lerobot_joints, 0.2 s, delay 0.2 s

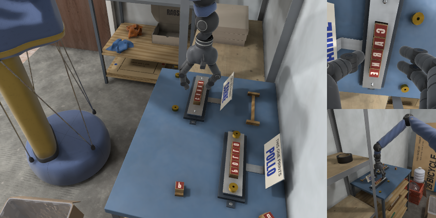R joints -20 117 -8 111 -53 15 -25, 543 -675 86, -2 3 -100, -81 59 3, 62, tips 0 -43 177, 15 41 178, -15 42 179. Torso joints 681. Base. Camera 35 -1345 761, 33 63 -70, 88 -47 -1
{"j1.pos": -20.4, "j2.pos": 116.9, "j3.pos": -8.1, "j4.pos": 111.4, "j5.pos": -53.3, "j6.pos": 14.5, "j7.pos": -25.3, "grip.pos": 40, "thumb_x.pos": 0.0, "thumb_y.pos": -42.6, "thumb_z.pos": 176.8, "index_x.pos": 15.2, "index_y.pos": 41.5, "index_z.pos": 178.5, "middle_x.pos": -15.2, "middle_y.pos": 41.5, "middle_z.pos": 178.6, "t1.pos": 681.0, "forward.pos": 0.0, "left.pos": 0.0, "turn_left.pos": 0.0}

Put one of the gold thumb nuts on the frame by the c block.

{"j1.pos": -8.6, "j2.pos": 122.7, "j3.pos": -26.5, "j4.pos": 119.6, "j5.pos": -44.5, "j6.pos": 12.9, "j7.pos": -55.2, "grip.pos": 26, "thumb_x.pos": 0.0, "thumb_y.pos": -28.1, "thumb_z.pos": 175.9, "index_x.pos": 15.2, "index_y.pos": 28.1, "index_z.pos": 177.5, "middle_x.pos": -15.2, "middle_y.pos": 27.7, "middle_z.pos": 177.6, "t1.pos": 682.5, "forward.pos": 0.1, "left.pos": 0.1, "turn_left.pos": 0.0}
